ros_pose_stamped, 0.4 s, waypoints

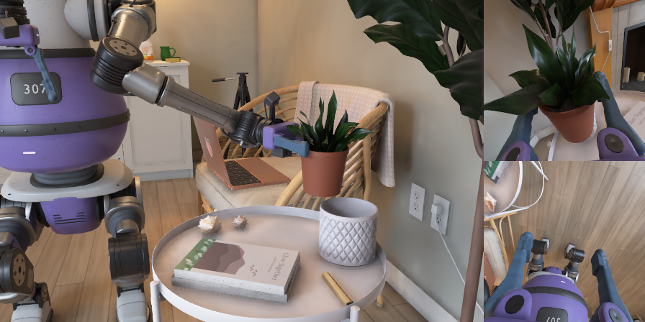R 479 40 831, 0 0 -100, 0 -100 0, 100. L 556 592 721, 87 49 -2, 49 -87 0, 94. Camera 1315 257 917, -94 22 -27, 23 97 -2
right_pose: {position: {x: 0.4791, y: 0.0400, z: 0.8311}, orientation: {x: 1.000, y: 0.000, z: 0.000, w: 0.000}}
right_gripper: {position: 0.1000}
left_pose: {position: {x: 0.5558, y: 0.5922, z: 0.7213}, orientation: {x: -0.691, y: -0.179, z: -0.678, w: 0.177}}
left_gripper: {position: 0.0940}

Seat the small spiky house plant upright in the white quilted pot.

right_pose: {position: {x: 0.4790, y: 0.0399, z: 0.8312}, orientation: {x: 1.000, y: 0.000, z: 0.000, w: 0.000}}
left_pose: {position: {x: 0.6152, y: 0.6195, z: 0.7195}, orientation: {x: -0.691, y: -0.179, z: -0.678, w: 0.177}}
left_gripper: {position: 0.0903}
